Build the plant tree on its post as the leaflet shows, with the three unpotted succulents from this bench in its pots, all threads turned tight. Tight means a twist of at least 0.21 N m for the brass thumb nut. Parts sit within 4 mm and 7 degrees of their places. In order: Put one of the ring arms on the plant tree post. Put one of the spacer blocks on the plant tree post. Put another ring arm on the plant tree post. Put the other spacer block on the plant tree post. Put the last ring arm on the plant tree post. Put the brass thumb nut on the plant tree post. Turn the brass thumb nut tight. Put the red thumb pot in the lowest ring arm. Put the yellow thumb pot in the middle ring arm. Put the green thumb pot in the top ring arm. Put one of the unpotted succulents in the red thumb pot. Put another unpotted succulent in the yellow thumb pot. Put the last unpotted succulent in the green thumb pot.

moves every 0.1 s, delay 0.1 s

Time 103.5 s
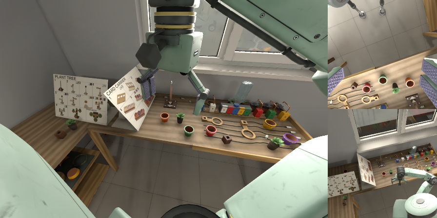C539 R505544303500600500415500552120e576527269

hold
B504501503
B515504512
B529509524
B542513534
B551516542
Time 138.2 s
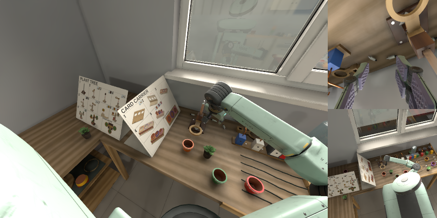C539 R572608358536585538443489581047e598575261

R543513514504531498500
R540519510503531496500e493496522
R539523507503531494500e492493522
R539524505503531493500e491495523
R538525505502531493500e488495528
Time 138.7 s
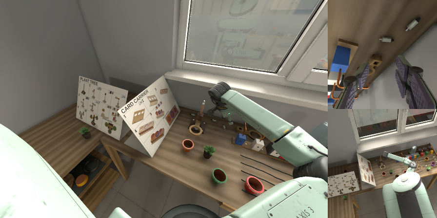C540 R595616365555582517495483598047e595573271

R533522504501527494500e487498529
R529519503500524494500
R521514502500517496500
R513509501500511497500e493501512
R506504501e496497507
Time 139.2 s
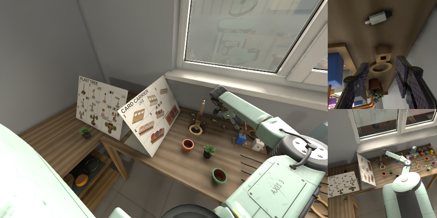C540 R611627367564576489539480590047e589574285

hold
hold
hold
R504504499
R509509498
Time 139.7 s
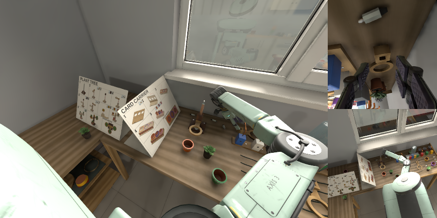C539 R613628367565575487542479588047e588574287

R514515496
R516518496500499500500
R512515497
R506509499
R503503500
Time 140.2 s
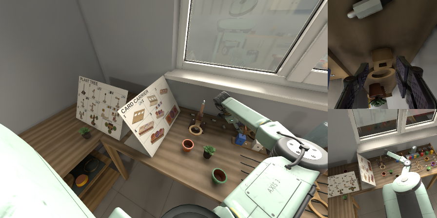C539 R619636365565575487541480589048e589577285

hold
R500500500
R499500500501500500477
hold
R500500500500500500500
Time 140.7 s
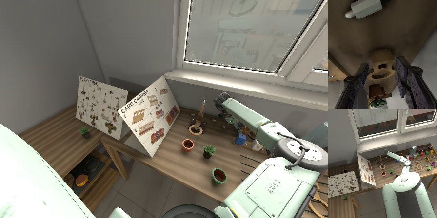C539 R620636365565575488541479589044e590577284

hold
hold
hold
hold
hold
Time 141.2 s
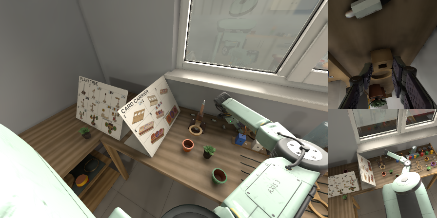C539 R620636365565575487541479589034e590577284

R498498500
R495495501
R492490502
R490487502
R491489502
R494493501
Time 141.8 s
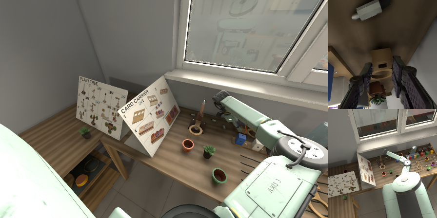C539 R617632366565575488541479589034e589575285

R497497501
hold
hold
hold
R495496500501499501500
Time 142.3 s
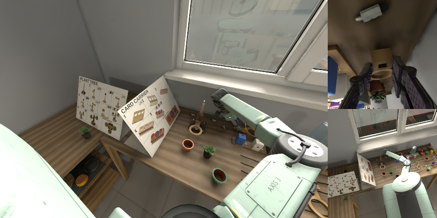C539 R615631366565575487541479589034e589574285

R489490501502497503500
R479482502505492509500
R469476502508487516500
R461472501510483521500e515500466
R455470501511480525500e514505467
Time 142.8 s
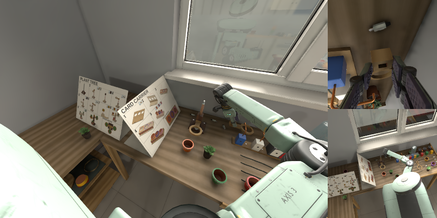C539 R604622367552585503531477592034e592571279

R454469501509479528500e511508472
R453467501507479529500e507511482
R453468501505479529500
R454468499503479528500
R460469491501482522500
